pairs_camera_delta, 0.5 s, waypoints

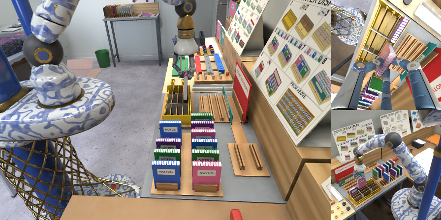R 85 -145 838, 7 83 55, 99 0 -11, 19, tips 0 -14 148, 16 11 147, -16 11 147. Base. Camera 507, -6 -83 -55

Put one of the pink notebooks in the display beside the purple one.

position x=+0 y=+29 z=+19 rotation rx=+0.0 ry=-0.1 rz=+0.1 grip=-15 thumb thumb_x=+0 thumb_y=+16 thumb_z=-8 index index_x=-5 index_y=-11 index_z=-4 middle middle_x=+5 middle_y=-11 middle_z=-4 | base forward=+0 left=+0 turn_left=+0.0
